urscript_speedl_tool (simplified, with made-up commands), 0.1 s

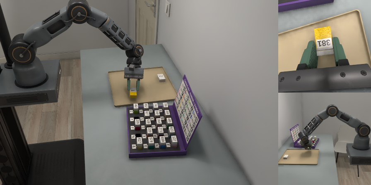R -19 747 1063, -2 80 -60, -99 -8 -7, 33. Base. Camera 804, 1 59 81, 100 -2 0

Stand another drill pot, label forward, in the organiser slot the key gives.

speedl(in_tool([0.051, 0.020, 0.007, -0.36, -0.61, 0.16]), a=5)
rq_move(175)
set_base([0.000, 0.000, 0.00])
